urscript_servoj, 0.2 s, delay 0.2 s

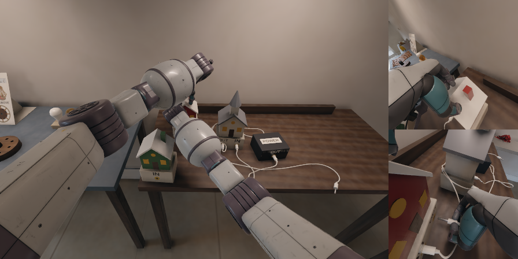R joints 56 -2 -33 59 -6 -102 131, 845 -50 23, 32 18 -93, -16 -96 -24, 0, tips 24 43 133, 27 69 136, 9 56 78. L joints 87 2 -74 48 30 -89 106, 949 -17 214, 18 -11 -98, -52 -85 0, 51, tips 21 -22 153, 29 -94 154, 6 -94 154. Torso joints 553. Base. Camera 134 -6 703, 76 -6 -64, -8 -100 0
servoj([0.9804, -0.0313, -0.5721, 1.0228, -0.0977, -1.7834, 2.2840]) # right
rq_move(255) # right
set_thumb([0.024, 0.043, 0.133]) # right
set_index([0.027, 0.069, 0.136]) # right
set_middle([0.009, 0.056, 0.078]) # right
servoj([1.5135, 0.0431, -1.2864, 0.8411, 0.5322, -1.5575, 1.8427]) # left
rq_move(145) # left
set_thumb([0.021, -0.022, 0.153]) # left
set_index([0.029, -0.094, 0.154]) # left
set_middle([0.006, -0.094, 0.154]) # left
set_torso([0.553])
set_base([0.000, 0.000, 0.0000])

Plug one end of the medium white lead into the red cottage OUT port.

servoj([0.9995, -0.0359, -0.5761, 0.9948, -0.0840, -1.7910, 2.3023]) # right
set_thumb([0.026, 0.055, 0.128]) # right
set_index([0.030, 0.057, 0.129]) # right
servoj([1.5135, 0.0441, -1.2864, 0.8426, 0.5316, -1.5578, 1.8439]) # left
set_thumb([0.022, -0.022, 0.153]) # left
set_base([0.000, 0.000, 0.0004])
